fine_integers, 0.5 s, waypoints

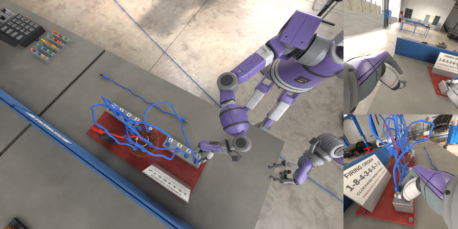R 687 -281 85, 71 -11 -70, -9 -99 6, 2, tips 19 34 124, 16 58 125, 7 45 62, -10 43 55. L 582 6 169, 30 -64 -71, -91 -42 0, 12, tips 15 -28 124, 16 -66 126, 6 -43 74, -10 -40 66. Base. Camera 821 -328 871, -32 -21 -92, -52 85 -1
68683,-28050,8508,28085,-902,11821,234,1859,3407,12447,1602,5802,12512,675,4478,6248,-994,4341,5548,58162,632,16941,21762,-13877,8948,1188,1547,-2758,12432,1554,-6581,12565,587,-4311,7370,-1025,-4028,6558,0,0,0

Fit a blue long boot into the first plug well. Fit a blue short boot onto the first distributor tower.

68789,-28080,6603,28213,-881,11589,0,2006,6722,10838,2252,2581,10728,671,4477,6236,-990,4259,5599,58353,561,16829,21770,-13873,8924,1167,1575,-2796,12433,1604,-6598,12563,574,-4320,7390,-1026,-3990,6528,2,9,1
